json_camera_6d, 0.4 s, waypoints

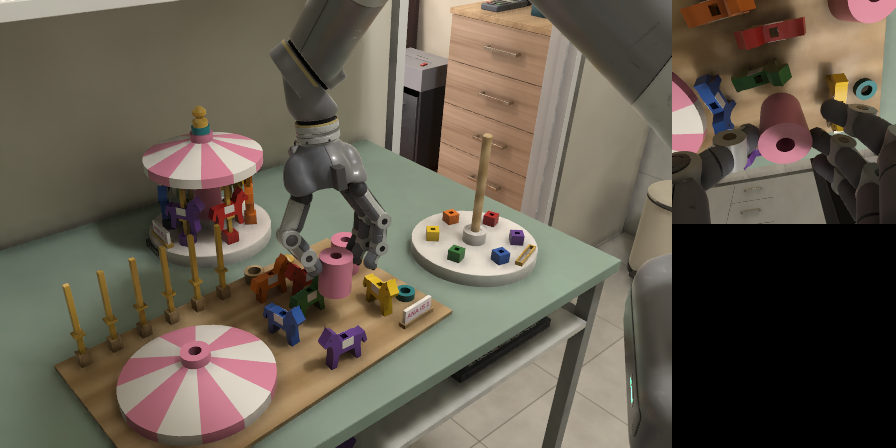R -2 47 937, 12 92 38, 91 -26 33, 44, tips 0 -34 175, 30 42 178, 0 33 179, -30 42 178. Base. Camera 635, 1 -87 -50
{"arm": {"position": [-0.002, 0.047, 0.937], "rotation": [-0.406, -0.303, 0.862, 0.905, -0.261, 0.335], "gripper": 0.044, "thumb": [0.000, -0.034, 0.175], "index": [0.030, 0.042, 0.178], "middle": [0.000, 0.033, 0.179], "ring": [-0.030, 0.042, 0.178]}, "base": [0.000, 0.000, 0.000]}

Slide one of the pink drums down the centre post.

{"arm": {"position": [0.081, -0.079, 0.934], "rotation": [-0.125, -0.350, 0.928, 0.989, -0.118, 0.089], "gripper": 0.030, "thumb": [0.000, -0.030, 0.174], "index": [0.030, 0.043, 0.178], "middle": [0.000, 0.028, 0.178], "ring": [-0.030, 0.042, 0.178]}, "base": [0.000, 0.000, 0.000]}
